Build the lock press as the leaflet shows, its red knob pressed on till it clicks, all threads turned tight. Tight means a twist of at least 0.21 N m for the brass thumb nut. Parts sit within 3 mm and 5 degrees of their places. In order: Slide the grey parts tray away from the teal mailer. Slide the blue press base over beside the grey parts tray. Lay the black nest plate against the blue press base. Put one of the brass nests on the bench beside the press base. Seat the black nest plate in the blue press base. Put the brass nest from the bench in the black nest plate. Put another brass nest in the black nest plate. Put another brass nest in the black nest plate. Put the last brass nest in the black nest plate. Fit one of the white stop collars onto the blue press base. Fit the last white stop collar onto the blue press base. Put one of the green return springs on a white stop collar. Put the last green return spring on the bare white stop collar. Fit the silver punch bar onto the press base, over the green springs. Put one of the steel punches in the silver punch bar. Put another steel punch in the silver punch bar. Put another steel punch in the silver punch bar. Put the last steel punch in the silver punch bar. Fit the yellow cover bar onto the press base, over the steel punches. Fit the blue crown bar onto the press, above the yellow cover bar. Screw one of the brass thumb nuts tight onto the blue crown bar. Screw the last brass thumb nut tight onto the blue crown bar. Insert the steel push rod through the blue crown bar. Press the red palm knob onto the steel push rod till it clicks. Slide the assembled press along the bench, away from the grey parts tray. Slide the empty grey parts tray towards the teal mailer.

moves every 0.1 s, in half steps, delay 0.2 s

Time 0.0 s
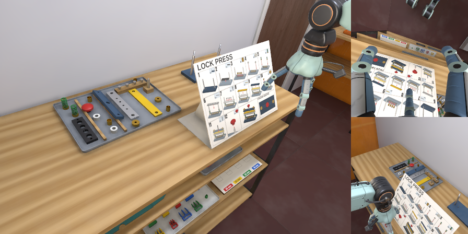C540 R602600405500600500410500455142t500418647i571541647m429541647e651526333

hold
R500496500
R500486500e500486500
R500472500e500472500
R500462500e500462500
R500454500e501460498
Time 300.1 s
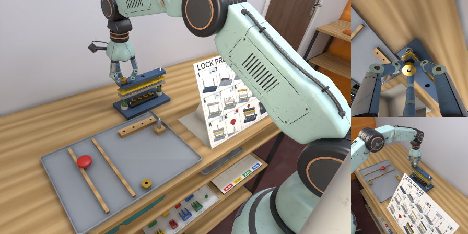C540 R465616438500600500562500578023t500480645i515511646m484512646e526533378

R501498493500610500500
R501498493500586500500
R498498493500542500500
hold
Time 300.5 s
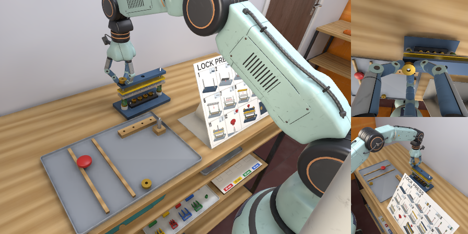C540 R465616438500600501600500509023t500479645i514510646m484511645e526532378

hold
R498498493497528500500t500514494i477492486m517486489
R498498493499558501500
R497498494500568500500
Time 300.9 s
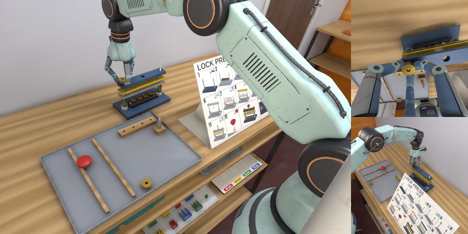C540 R465616438500600501600500496023t500479645i514510646m484511645e526533378

R497498494500564500500
R497498494500538500500
R497498494500514500500
hold
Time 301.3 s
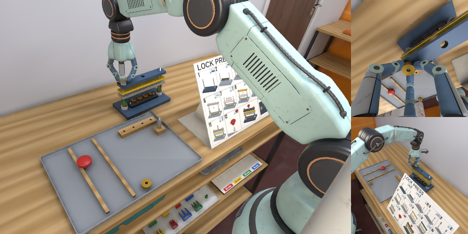C540 R466616438500600501588500452023t500479646i514511645m484511645e526532378

hold
Rt500510496i483493491m513489493
Rt500504499i494498498m505496498
R496498496500492500500t500499500i501501500m499500500
R496498496500462500500t500499500m499501500
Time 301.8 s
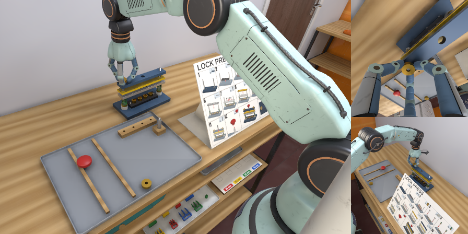C540 R466616438500600501586500449024t500478646i515511646m484511646e526532378

R497498494500428500500
R500500497500414500500
R500500500500410500500t500501500
R499500501500412500500i498497499
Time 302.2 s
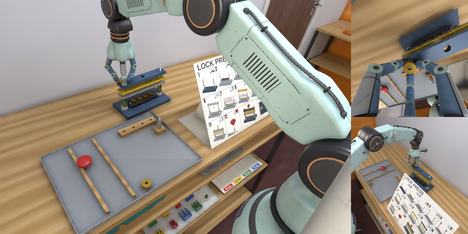C540 R465616437500600501600500491028t500477646i517514646m483512646e526532377

R497500500500410500500
R499500499500410500500i499495499
R499500499500418500500i499494498
R499500499500448500500
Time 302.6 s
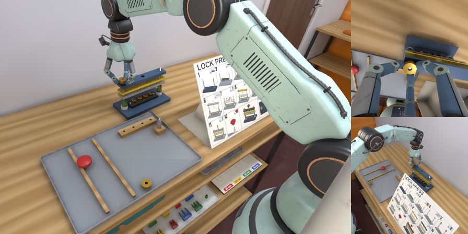C540 R465616438500600501588500548028t500478646i516515646m483512646e526532377

Ri498493498
Ri498493498
hold
Rt500502501i502494500m501497501
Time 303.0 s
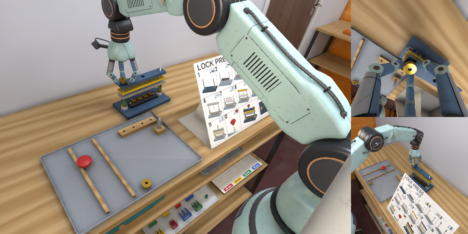C540 R465616438500600501568500573028t500478646i517513646m483512646e526532377

R500500497499500499500t500504501i502497501m502497501
Rt500504500i502498500m503497500
Rt500502499i498498499m502498499
Rt500508497i488492495m509493495
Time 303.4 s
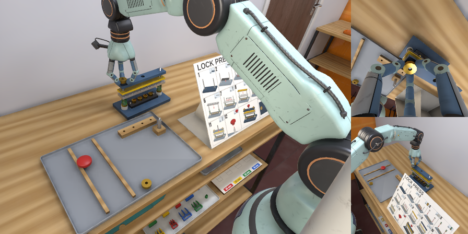C540 R465616437500600500568500573026t500480647i520513647m483511647e526532378

Rt500514494i481487490m517489490
R500500500500504500500t500517492i477485487m521487487
R500500500500538500500
R499500499500580500500i479486487
R499500499500602500500t500514493i481488489m517488490
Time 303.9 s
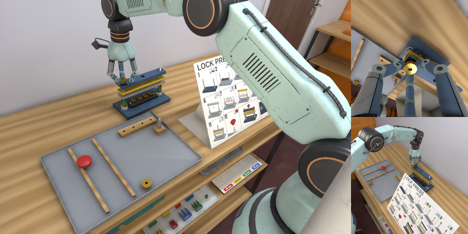C540 R465616437500600500576500565023t500482647i518511646m485511646e526533378

R500500500500606500500t500516491i479487487m519487488
R500500500500572500500
hold
R500498500500506500500t500515493i480489489m517488490
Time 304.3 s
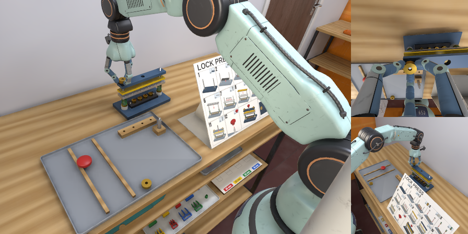C540 R465616437500600500600500502023t500481646i518511646m485510646e525533378

Rt500511495i485491492m512491493
hold
hold
Rt500512495
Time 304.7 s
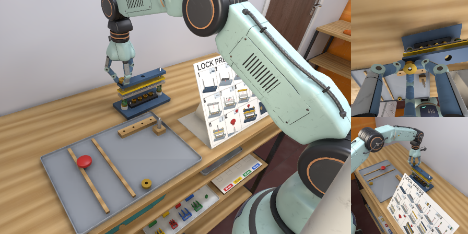C540 R465616437500600500600500500023t500481646i518511646m485510646e525533378

hold
hold
R500498500
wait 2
R500498500500530500500
R500498500500558500500
R500498500500568500500
R500498500500566500500
R501498499500540500500
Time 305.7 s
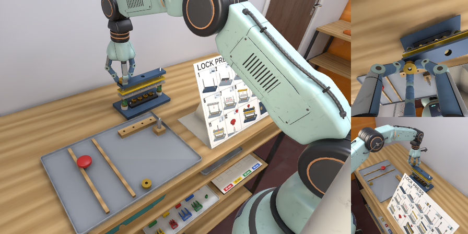C540 R465616437500600500596500472023t500481646i518511646m485510646e526533378

R501498499501514499500
hold
R500498500500500500500i484492492m512491493
Rt500510496i488494495m509493495
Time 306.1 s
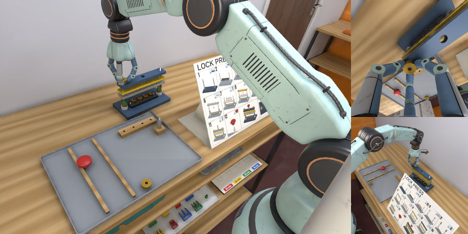C540 R465616437500600501586500449023t500480647i518510646m485510646e525533377

Rt500503499i496498499m503498499
Rt500499500i501500500m499501500
Rt500497500i503501500m498502500
Rt500497499m498501499
Rt500498500
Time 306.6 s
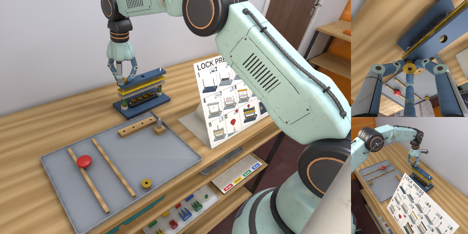C540 R465616437500600500586500449027t500479647i519512647m483511647e525533378

Rm497501500
Rt500499500
R501500499500494500500
R501500499500462500500
R500500500500430500500
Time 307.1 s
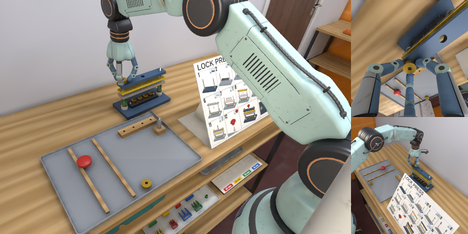C540 R465616437500600500586500450032t500476647i521512647m480512646e526532377

R500500500500416500500m499500500
R500500500500410500500
R500500500500412500500
R500500500500410500500
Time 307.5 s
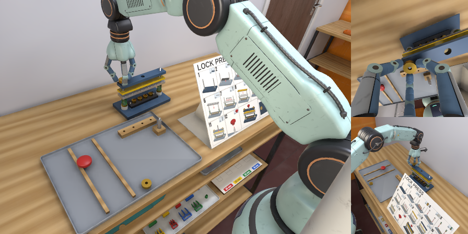C540 R465616437500600500600500499032t500476646i521512647m480512646e526532377

R500500500500412500500
R500500500500418500500
R500500500500448500500
hold
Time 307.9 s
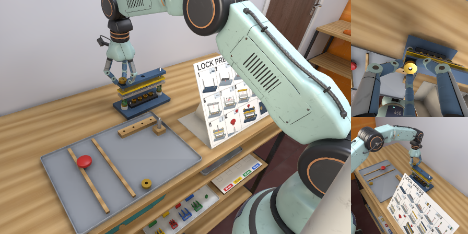C540 R465616437500600500579500561033t500476646i521512647m479512646e526532377

R501500501500496500500
hold
R500500500
Rt500505500i495497500m503498500
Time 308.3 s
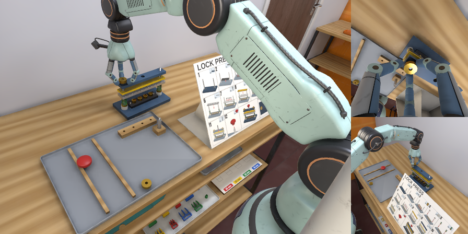C540 R465616437500600501568500573033t500476646i521512647m479512646e526532377

hold
Rt500505500i495497500m503498500
R500500500t500505500i500500499m503498500
Rt500499500m504498500
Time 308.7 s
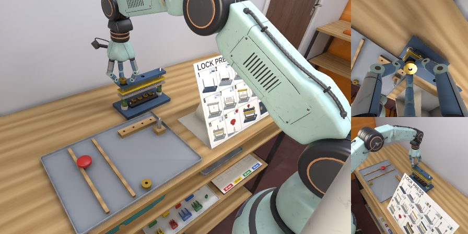C540 R465616437500600501568500573026t500480647i519511648m482511646e526532377

Rt500504498i492495497m504498498
Rt500509495i485491493m510494494
Rt500513494i481489491m514492492
R500500500500508500500
R500498500500546500500
R500498500500586500500t500511495
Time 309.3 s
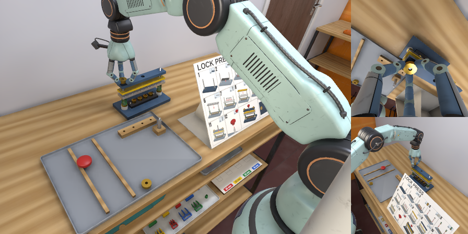C540 R465616437500600500570500571023t500482646i518510647m483509646e526532378

R500498500500606500500t500512495m514493493
R500498500500602500500t500514493i480488489m516492491
R501498499500564500500t500516493i478487488m518491490
R501498499500522500500t500517492i477487487m519490489
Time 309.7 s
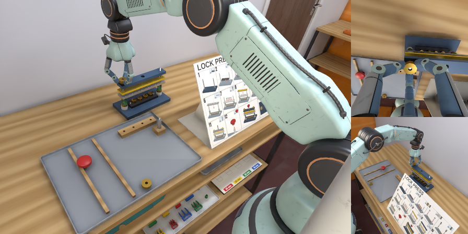C540 R465616437500600500600500509023t500482646i518510647m484509645e525533378

hold
hold
R503498500500528500500
R503498500500558500500
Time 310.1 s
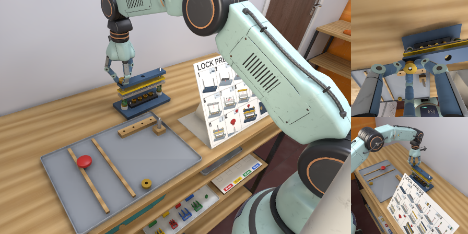C540 R465616437500600501600500499022t500482646i518510647m484509645e526532377

R503498500500568500500
R503498500500564500500
R503498500500540500500
hold
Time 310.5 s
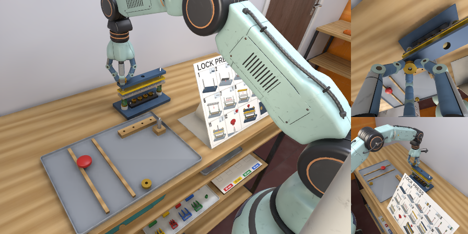C540 R465616438500600501590500456022t500481646i518509647m484508645e526532377

R501498499499504499500
hold
R503498500500500500500
hold
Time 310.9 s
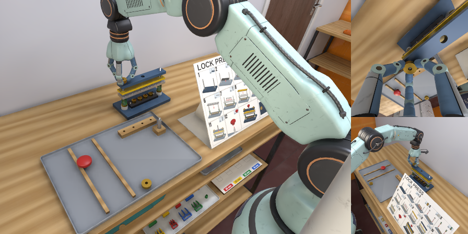C540 R465616438500600500586500449022t500481646i518509647m484508645e525533378

hold
Rt500513494i482491491m514494493
Rt500504498i494497498m505498498
Rt500499500i501500500m499500500
Rt500497500i503501500m497501500
Rt500497500i503502500m498502500
hold
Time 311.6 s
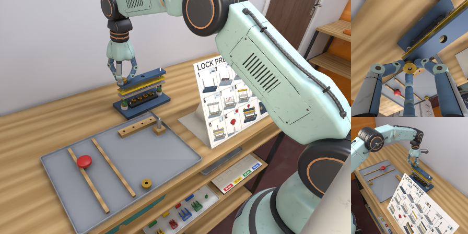C540 R465616437500600501586500450027t500479647i520510647m482509646e525532377

Ri501501500m500501500
hold
R500500500500494500500
R500500500500462500500
R500500500500428500500m499501500
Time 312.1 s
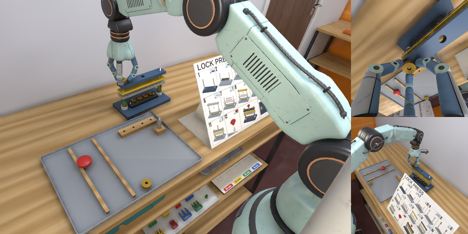C540 R465616438500600501586500450031t500477647i522511647m481510646e526532378

R499500499500414500500t500499500i499501500
R500500500500412500500m498501501
R500500500500410500500
R500500500500410500500
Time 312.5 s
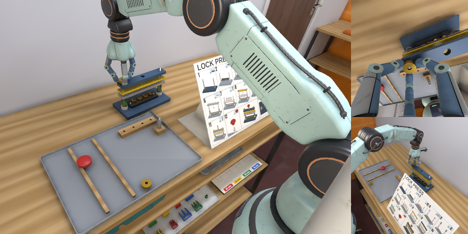C540 R465616437500600501600500500031t500476647i521512647m480511646e526532377

R500500500500410500500
R500500500500418500500m500501500
R500500500500450500500
R500500500500482500500
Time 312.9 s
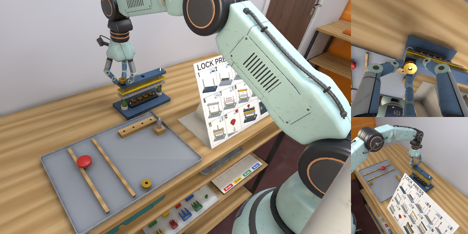C540 R465616437500600501579500562032t500476647i521512647m479511647e526532377

hold
hold
Rt500505500i495497500m505497500
hold
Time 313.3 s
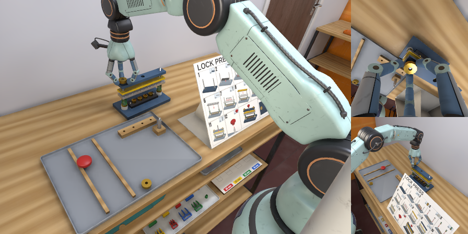C540 R465616437500600501568500573033t500476647i521512647m479512647e526532377

Rt500505500i495497500
Rt500501500i497498499m501499500
Rt500507497i489494495m509495496
Rt500513493i481489489m517490490
R501502499500508500500t500518491i476486485m522487486
R501500499500546500500t500514493i480488488m518489489
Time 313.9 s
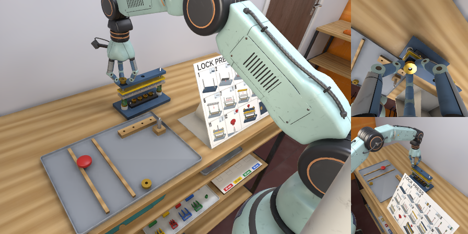C540 R465616438500600501568500573025t500480647i518511647m483510647e526532377

R500498500500586500500t500511495i483491491m514491492
R500500500500604500500t500513494i480491490m516490491
R501500499500602500500t500515493i478490488m518489489
R501498499500564500500t500517492i476489486m520487488
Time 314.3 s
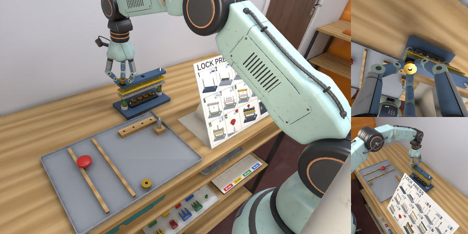C540 R465616438500600501593500538023t500481646i518509647m484510646e526532377

hold
hold
hold
R501498499500528500500
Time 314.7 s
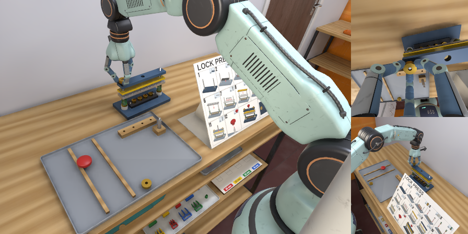C540 R465616438500600501600500500023t500481646i518509647m484509646e526532377

R501498499500558500500
R501498499500568500500
R501498499500564500500i476490487
R503498497500540500500
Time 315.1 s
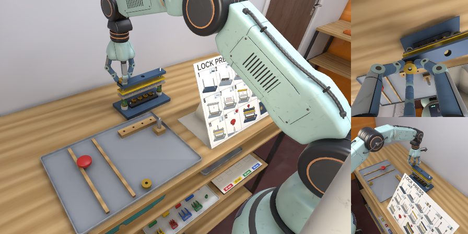C540 R465616438500600501596500472023t500481646i518509647m484509646e525532377

R503498497499516499500
hold
hold
Rt500513494i481493491m515491492
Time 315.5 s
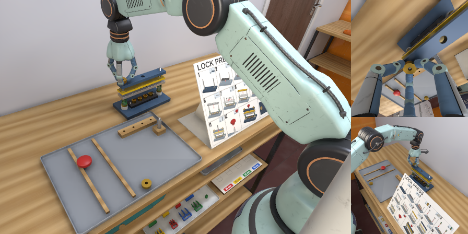C540 R465616438501600501586500449023t500480646i518509647m484509646e525533378

Rt500505498i493498497m505497497
Rt500499500i501500500m499501500
Rt500497500i503502500m497502500
R501500499t500497500m497502500
hold
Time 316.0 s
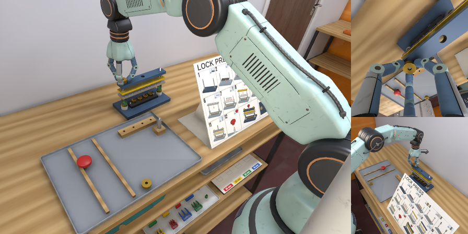C540 R465616437501600500586500449028t500477647i520509647m482510646e525533378

Ri501501500
hold
R500500500500492500500
R500500500500462500500
R500500500500430500500
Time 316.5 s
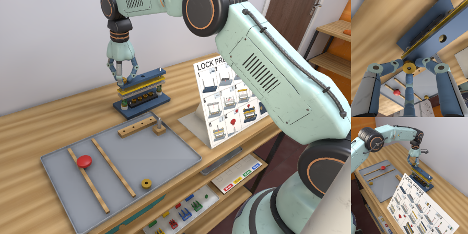C540 R465616437501600500587499450032t500476647i522511647m480511646e525533378

R500500500499414501500m499501500
R500500500499412501500i500501500
R500500500500410500500
R500500500501410501500
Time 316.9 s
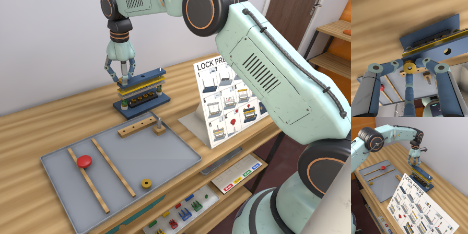C540 R465616437500600500600500500032t500476647i522511647m480511646e526533378

R500500500500410500500
R500498500500418500500
R500500500500448500500i499500500
R500500500500482500500
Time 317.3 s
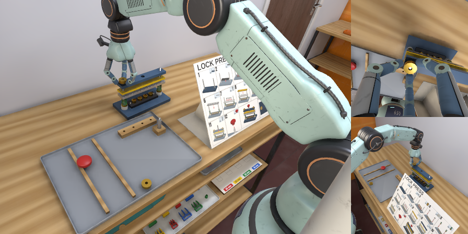C540 R465616437500600500579500562033t500476647i522512647m479512646e526532377

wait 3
Ri500500499
R500502500
hold
hold
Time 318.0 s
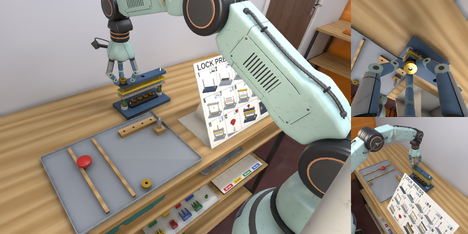C540 R465616437500600500568500573033t500476647i521512647m479512646e526532377

hold
Rt500506500i496498500m504498500
hold
Rt500506500i501500500m504498500
Rm500500501
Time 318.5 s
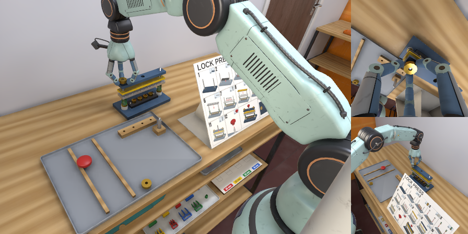C540 R465616437500600500569500573028t500480647i520512647m481511647e526532378

Rt500507497i491495496m508495496
Rt500511494i484491493m515491492
R501500501500524500500i485492494m514492493
R500500500500568500500t500511494i485491493m515491492
R500498500500598500500i485492493m514491492
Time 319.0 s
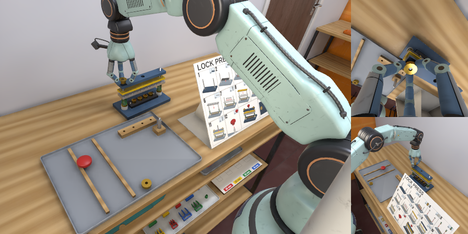C540 R465616437500600500573500568024t500482646i519511646m483510646e526532378

R500498500500606500500t500513494i484492492m515490491
R501498499500586500500t500514493i481491491m516489490
R501498499500540500500t500516492i479490490m518488489
Rt500517492i478489489
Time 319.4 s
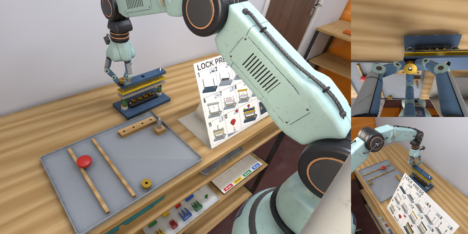C540 R465616437500600500600500504024t500482646i520510646m484510646e525533378

Rm518487489
Ri479489489
R503498500500524500500
R501498499500568500500
R501498499500574500500
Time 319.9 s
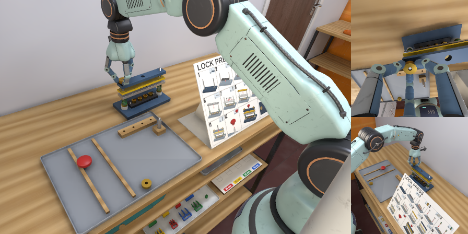C540 R465616437500600500600500497023t500482646i519510646m484509646e526532378

R501498499500542500500
hold
hold
Rt500513494i484492492m514490492
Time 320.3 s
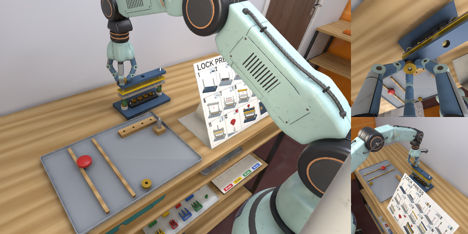C540 R465616438500600501591500459023t500481646i519510646m484509646e525532377

Rt500505498i495497498m505497498
Rt500499500i501500500m499501500
Rt500497500i502502500m497502500
Ri502502500
hold
R500500500500494500500i499500500
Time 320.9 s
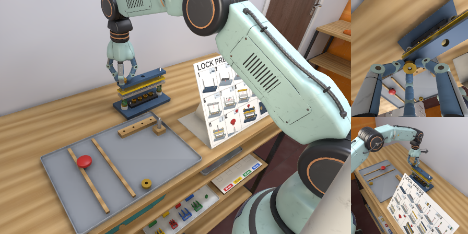C540 R465616437500600501591500459029t500478647i521511646m482510646e526532377

R500500500500462500500
R500500500500428500500
R500500500500416500500i499499500
R500500500500412500500
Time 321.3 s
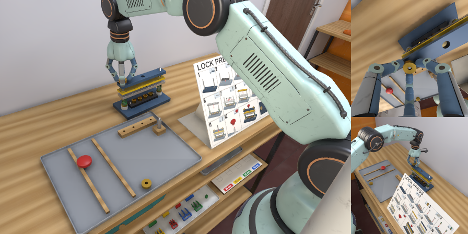C540 R465616437500600501598500478030t500477647i521512646m481511646e526532377

R500500500500410500500
R500500500500412500500
R500500500500412500500
R500500500500418500500
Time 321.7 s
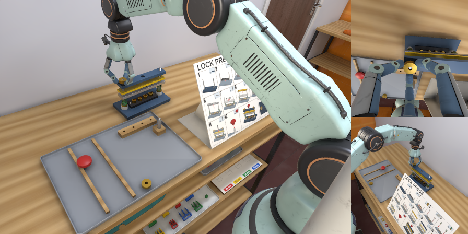C540 R465616437500600501590500543030t500477647i521512647m481511646e526532377

R500500500500448500500i499499499
hold
hold
hold
